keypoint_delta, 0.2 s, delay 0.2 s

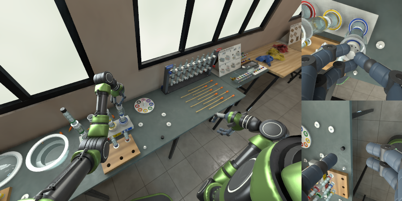R 359 584 350, -24 91 34, 52 41 -75, 41, tips 0 -29 145, 12 28 147, -12 28 147. L -216 635 551, -10 99 -7, 75 12 65, 0, tips 0 11 144, 12 -11 146, -12 2 144. Base. Camera 1691, 0 74 67, 100 0 0

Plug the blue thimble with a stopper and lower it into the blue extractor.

R500500500497498503502502496t500499500i500500500m500500500 L500500500503500503497499497t500503499i500497500m500502499 B500500500
